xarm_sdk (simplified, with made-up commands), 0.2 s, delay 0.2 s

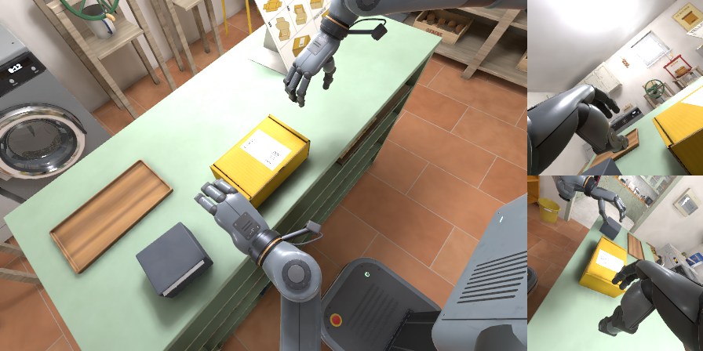R 569 -188 151, -2 0 -100, 27 96 -1, 70, tips 17 4 123, 27 89 125, 6 90 125, -16 90 121. L 531 172 147, 76 -1 -65, -65 1 -76, 46, tips 17 -16 124, 26 -78 125, 6 -78 124, -15 -78 121. Base. Camera 289 252 646, 38 -31 -87, -74 -67 -8
right.set_servo_cartesian([569.0, -187.5, 151.0, -179.5, -0.9, 164.6])
right.set_gripper_position(617)
right.move_thumb(16.9, 3.6, 123.3)
right.move_index(27.5, 89.4, 124.5)
right.move_middle(5.6, 90.2, 124.6)
right.move_ring(-16.5, 90.0, 120.9)
left.set_servo_cartesian([531.3, 171.9, 147.5, -130.7, 0.0, -91.1])
left.set_gripper_position(405)
left.move_thumb(16.8, -15.6, 123.9)
left.move_index(26.3, -77.6, 124.7)
left.move_middle(5.6, -78.1, 124.3)
left.move_ring(-15.3, -77.7, 121.0)
base.move(0.0, 0.0, 0.0)

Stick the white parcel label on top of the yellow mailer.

right.set_servo_cartesian([572.1, -206.6, 152.9, -179.6, -0.8, 163.6])
right.set_gripper_position(618)
right.move_thumb(17.0, 3.5, 123.3)
right.move_index(27.1, 89.6, 124.5)
right.move_middle(5.6, 90.6, 123.9)
right.move_ring(-16.1, 89.3, 120.7)
left.set_servo_cartesian([531.5, 172.1, 147.3, -130.7, 0.0, -91.1])
left.set_gripper_position(413)
left.move_thumb(16.4, -14.6, 123.4)
left.move_index(26.8, -78.5, 124.9)
left.move_middle(5.6, -78.1, 124.2)
left.move_ring(-15.7, -77.9, 121.1)
